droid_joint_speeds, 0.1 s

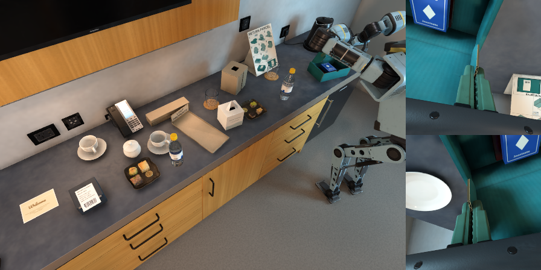R joints 130 22 -110 104 68 -71 95, 564 -70 169, 48 -3 -87, 10 100 2, 2. L joints 130 33 -110 111 64 -70 89, 560 133 169, 49 1 -87, -7 100 -2, 2. Torso joints 397. Base. Camera -561 1368 1082, 61 -21 -76, -33 -94 0

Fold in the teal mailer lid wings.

[-0.09, -0.13, -0.50, 0.71, -1.49, -0.35, 1.29, 1.00, -0.19, 0.02, -0.45, 0.74, -1.69, -0.32, 1.25, 1.00, 0.001, 0.000, 0.000, 0.00]
